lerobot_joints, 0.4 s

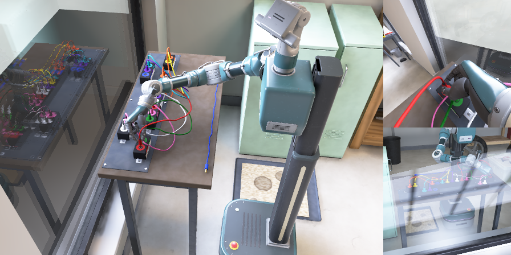R joints 51 27 -55 84 87 -51 20, 571 85 86, -36 63 -68, 87 50 1, 2, tips 14 34 124, 16 58 125, 7 45 63, -10 43 56, -22 42 51. Torso joints 696. Base. Camera 196 1061 1120, 12 -72 -69, -99 -16 0
{"j1.pos": 51.2, "j2.pos": 26.6, "j3.pos": -54.6, "j4.pos": 83.6, "j5.pos": 87.2, "j6.pos": -51.2, "j7.pos": 19.8, "grip.pos": 2, "thumb_x.pos": 13.9, "thumb_y.pos": 34.2, "thumb_z.pos": 124.2, "index_x.pos": 15.9, "index_y.pos": 57.8, "index_z.pos": 125.2, "middle_x.pos": 6.7, "middle_y.pos": 45.0, "middle_z.pos": 62.6, "ring_x.pos": -10.2, "ring_y.pos": 43.0, "ring_z.pos": 56.0, "little_x.pos": -22.0, "little_y.pos": 41.7, "little_z.pos": 50.9, "t1.pos": 696.1, "forward.pos": 0.0, "left.pos": 0.0, "turn_left.pos": 0.0}

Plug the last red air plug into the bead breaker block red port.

{"j1.pos": 51.2, "j2.pos": 26.2, "j3.pos": -54.9, "j4.pos": 83.0, "j5.pos": 86.8, "j6.pos": -51.2, "j7.pos": 19.7, "grip.pos": 0, "thumb_x.pos": 17.0, "thumb_y.pos": 51.7, "thumb_z.pos": 118.3, "index_x.pos": 19.0, "index_y.pos": 41.7, "index_z.pos": 119.2, "middle_x.pos": 6.6, "middle_y.pos": 45.1, "middle_z.pos": 62.7, "ring_x.pos": -10.6, "ring_y.pos": 42.5, "ring_z.pos": 55.6, "little_x.pos": -21.5, "little_y.pos": 41.3, "little_z.pos": 50.9, "t1.pos": 696.0, "forward.pos": 0.0, "left.pos": 0.0, "turn_left.pos": 0.0}
